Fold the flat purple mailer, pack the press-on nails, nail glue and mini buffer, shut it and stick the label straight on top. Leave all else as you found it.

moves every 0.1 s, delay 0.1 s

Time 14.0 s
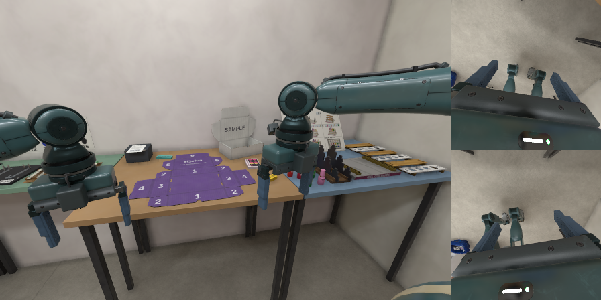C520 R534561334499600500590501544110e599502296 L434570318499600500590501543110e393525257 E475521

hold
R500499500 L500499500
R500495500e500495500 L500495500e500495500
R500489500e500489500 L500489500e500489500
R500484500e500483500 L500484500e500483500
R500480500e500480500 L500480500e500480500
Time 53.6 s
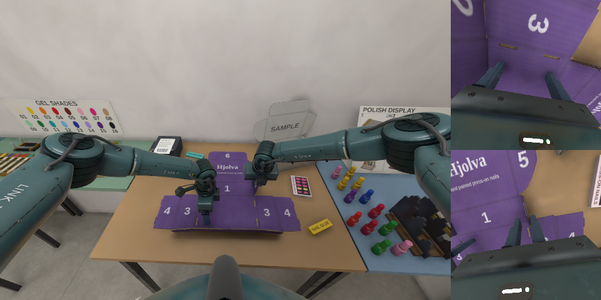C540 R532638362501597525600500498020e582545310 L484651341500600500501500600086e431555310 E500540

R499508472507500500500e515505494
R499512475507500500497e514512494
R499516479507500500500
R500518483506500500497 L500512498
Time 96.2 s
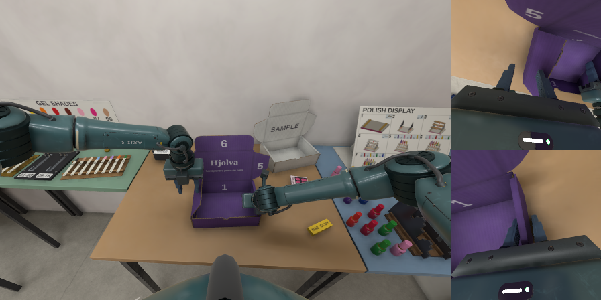C540 R529650351497585553600501504025e589561304 L470623343499600503600501504049e412539306 E500540

L509517512513500500507
R502517503 L506520512515500500500
R503515503 L505522511515500500500
R503513503 L507522511514500501500
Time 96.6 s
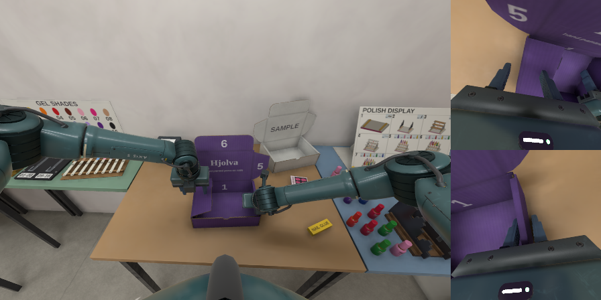C540 R529650351497585553600501504025e589561304 L474630347499597523600500504060e415540307 E500540

R503512503 L509521511514499501492
R502511503 L507521510514499501500
L502520509513500500481
L498519509512500500500
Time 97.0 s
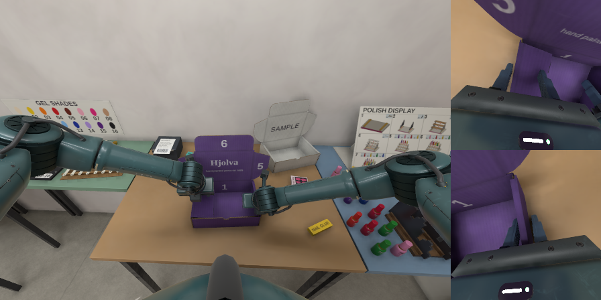C540 R529650351497585553600501504025e589560304 L477636349498592539600500504052e419546308 E500540

L496520508511500501487
L495520506508501508500
L496517505505501515491
L495511504502500518500
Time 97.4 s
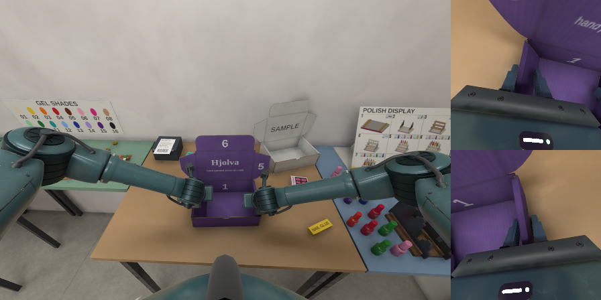C540 R529650351497584554600500504025e589561304 L475642352494584553600504504033e421551308 E500540

L498508502500500516490
L497507502499500512490
L498507502498499508490
L497507502498498503490
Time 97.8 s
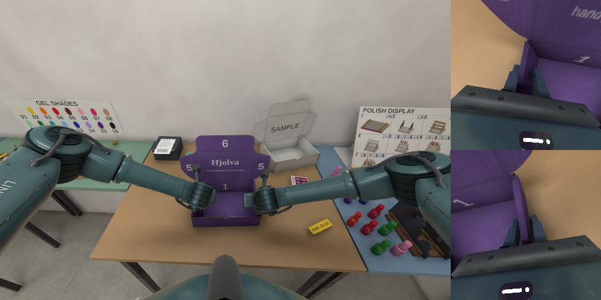C540 R529650351497584554600500504025e590561304 L474643352483581557598519503028e427552310 E500540

L497507502498498498500
L497507502498498494490
L497506502498499491490
L498506502498499492492
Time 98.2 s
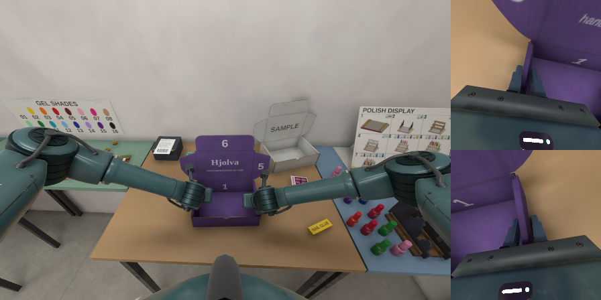C540 R529650351497584554600500504025e589561304 L472642352491582557600508504014e421552308 E500540

L499505502499499494494
hold
hold
hold
